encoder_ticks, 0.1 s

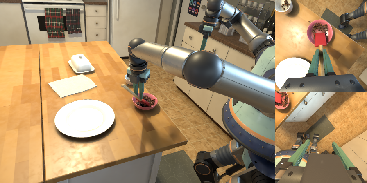R joints 117 54 -86 119 -63 104 -111, 332 -210 1083, 0 0 -100, 0 -100 0, 80. L joints 111 26 -119 74 -55 72 -58, 523 133 961, -4 -21 -98, -99 11 1, 13. Torso joints 317. Camera 309 796 1427, 27 -80 -54, -92 -37 9
3380,2666,1072,3402,1333,3236,784,80,3317,2348,697,2892,1422,2872,1383,13,317

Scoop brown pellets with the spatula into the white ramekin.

3379,2667,1072,3402,1332,3235,783,80,3346,2309,665,2892,1411,2885,1412,0,317
